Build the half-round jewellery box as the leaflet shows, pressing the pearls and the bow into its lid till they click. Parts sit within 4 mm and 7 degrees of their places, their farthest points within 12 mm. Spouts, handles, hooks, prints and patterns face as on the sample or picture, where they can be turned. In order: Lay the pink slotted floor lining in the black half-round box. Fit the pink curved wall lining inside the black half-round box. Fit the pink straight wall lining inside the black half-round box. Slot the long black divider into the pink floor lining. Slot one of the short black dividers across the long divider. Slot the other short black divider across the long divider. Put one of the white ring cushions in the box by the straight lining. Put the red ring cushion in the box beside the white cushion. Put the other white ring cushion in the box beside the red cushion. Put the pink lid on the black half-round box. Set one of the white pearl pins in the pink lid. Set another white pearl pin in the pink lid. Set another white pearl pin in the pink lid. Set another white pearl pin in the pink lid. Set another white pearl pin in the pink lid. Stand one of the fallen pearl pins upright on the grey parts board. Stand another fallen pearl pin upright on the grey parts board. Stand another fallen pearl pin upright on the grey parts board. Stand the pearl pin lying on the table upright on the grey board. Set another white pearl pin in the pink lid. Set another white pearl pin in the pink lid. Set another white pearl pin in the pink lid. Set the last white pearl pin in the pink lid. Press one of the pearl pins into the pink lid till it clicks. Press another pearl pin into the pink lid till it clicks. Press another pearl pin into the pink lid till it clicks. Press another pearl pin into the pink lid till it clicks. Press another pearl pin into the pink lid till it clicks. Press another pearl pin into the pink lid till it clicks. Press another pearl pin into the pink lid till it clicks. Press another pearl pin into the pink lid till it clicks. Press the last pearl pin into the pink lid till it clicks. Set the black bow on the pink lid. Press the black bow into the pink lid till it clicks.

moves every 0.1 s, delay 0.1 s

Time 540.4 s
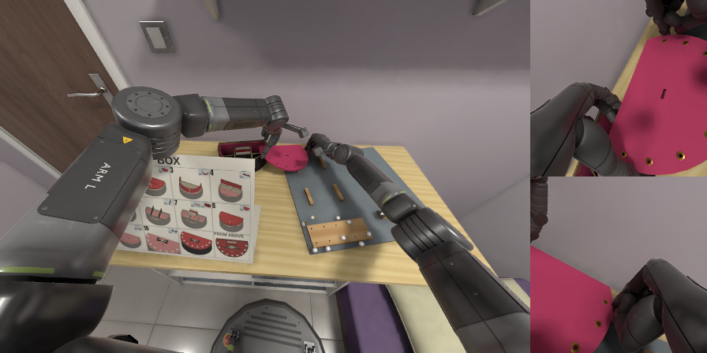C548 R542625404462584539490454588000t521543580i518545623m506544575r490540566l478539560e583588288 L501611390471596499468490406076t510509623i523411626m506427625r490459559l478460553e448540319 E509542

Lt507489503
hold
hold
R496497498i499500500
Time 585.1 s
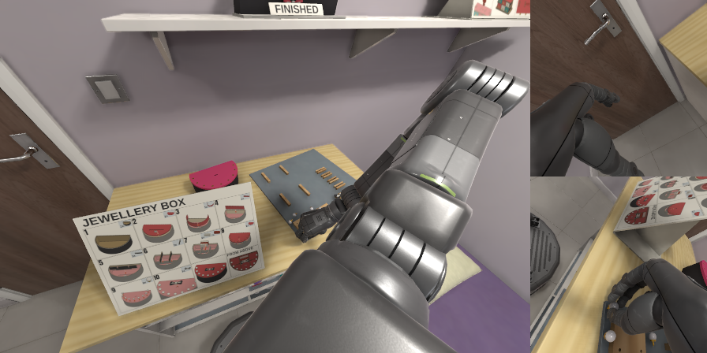C544 R540647326493599511404496474006t515538624i524558626m506559625r490540562l479539556e589527331 L316585270501600499535499407096t515513623i523396625m506394626r490460566l479461559e379556199 E453543

Rm500497499r500501498l500501498
hold
hold
hold
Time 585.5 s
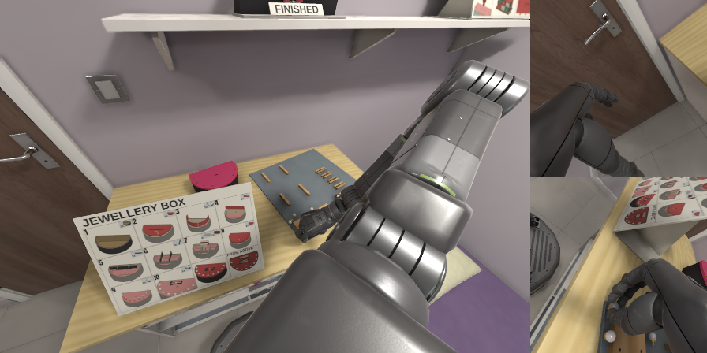C544 R540647326493599511404496474006t515538624i524558626m506559625r490541561l479540554e589527331 L316585270501600499535499407096t515513623i523396625m506394626r490460566l479461559e379556199 E453543

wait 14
Rt500504499i499496499r500501499
hold
hold
hold
hold
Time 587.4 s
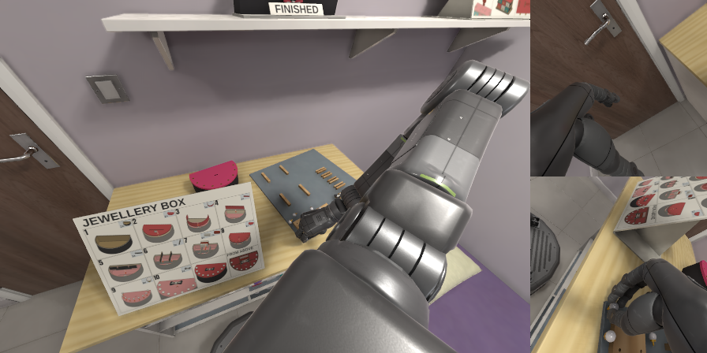C544 R540647326493599511404496474006t515537624i523557626m506558625r490542560l478540554e589527331 L316585270501600499535499407096t515513623i523396625m506394626r490460566l479461559e379556199 E453543

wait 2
Re507502494
Re514505488
Re516506486
Re514507487
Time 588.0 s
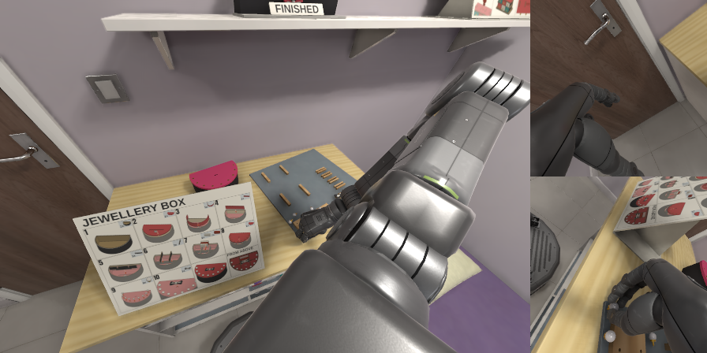C544 R540647326493599511404496474006t515537624i523557626m506558625r490542560l479540554e591527328 L316585270501600499535499407096t515513623i523396625m506394626r490460566l479461559e379556199 E453543

Re514505487
Re513506487
Re512506488
Re510507489
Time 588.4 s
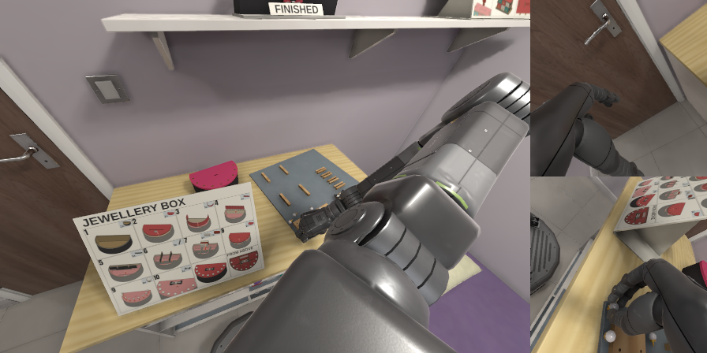C544 R540647326493599512404496474006t515537624i523557626m506558625r490542560l479540554e597530323 L316585270501600499535499407096t515513623i523396625m506394626r490460566l479461559e379556199 E453543

Re510506489
Re510507488
Re510507488
Re509507489
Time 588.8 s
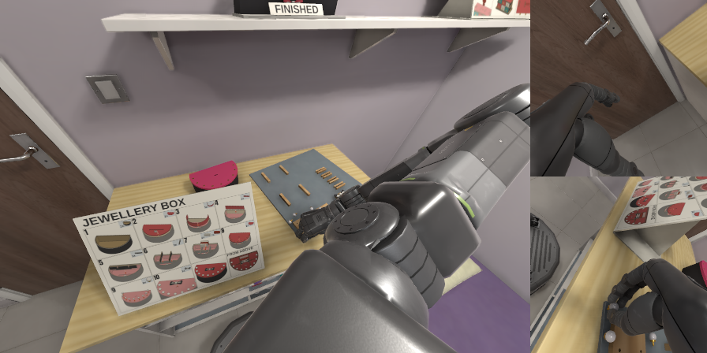C544 R540647326493599512404496474006t515537624i523557626m506558625r490542560l479540554e601533318 L316585270501600499535499407096t515513623i523396625m506394626r490460566l479461559e379556199 E453543

Re509507489
Re509509488
Re510509486
Re510510485
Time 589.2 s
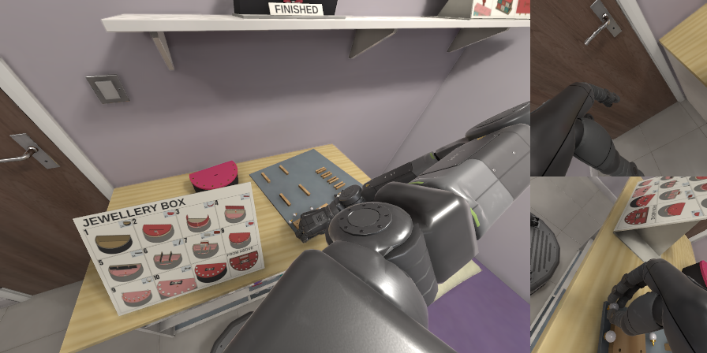C544 R540647327493599512404496474006t515537624i523557626m506558625r490542560l479540554e606537312 L316585270501600499535499407096t515513623i523396625m506394626r490460566l479461559e379556199 E453543

Re510513484
Re510512484
Re511515481
Re511518479
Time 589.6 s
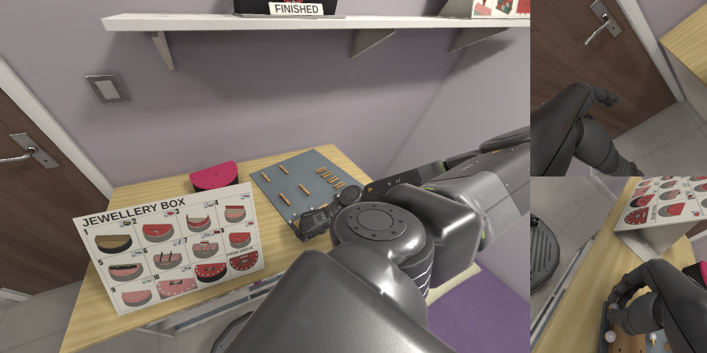C544 R540647327493599512404496474006t515537624i523557626m506558625r490542560l479540554e609541307 L316585270501600499535499407096t515513623i523396625m506394626r490460566l479461559e379556199 E453543

hold
hold
Re501503497
hold
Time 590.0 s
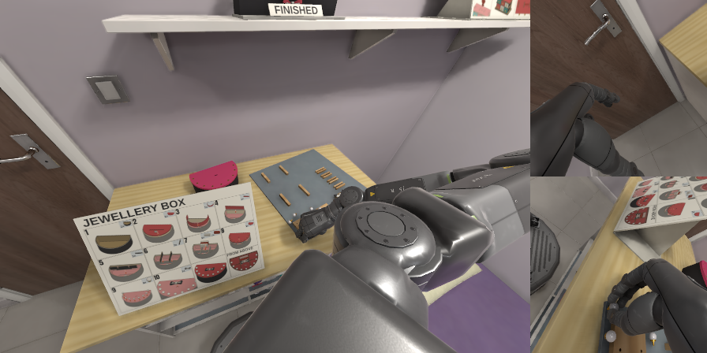C544 R540648327493599512404496474006t515537624i523557626m506558625r490542560l479540554e612546302 L316585270501600499536499407096t515513623i523396625m506394626r490460566l479461559e379556199 E453543

hold
Rt501505499i500498499
hold
R500495500
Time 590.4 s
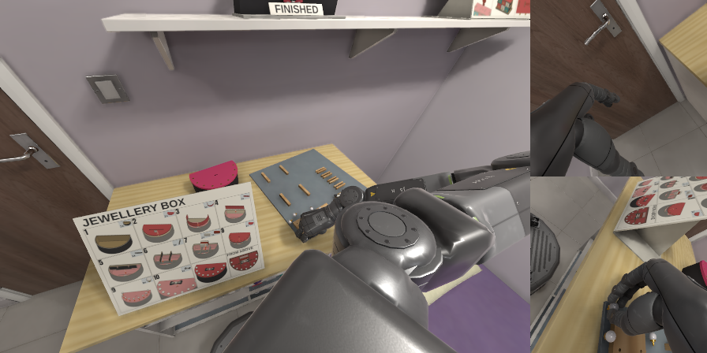C544 R540647327493599512404496474006t515537625i523557626m506558625r490542560l479540554e612546301 L316585270501600499535499407096t515513623i523396625m506394626r490460566l479461559e379556199 E453543

R500490500
R500482499
R499474499
R499463500
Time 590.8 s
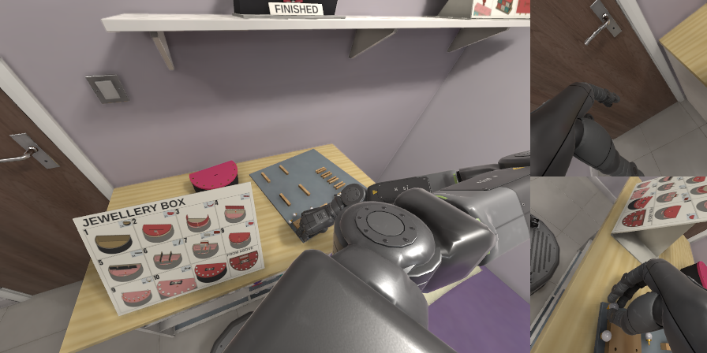C544 R540644326493599512404496474006t515537625i524557625m506558625r490542560l479540554e613544299 L316585270501600499535499407096t515513623i523396625m506394626r490460566l479461559e379556199 E453543

R497457502e503482478
R482465511500498502500
R465479522501496503500t501506498i499497499
R454491530500495503500r500500499l500500499
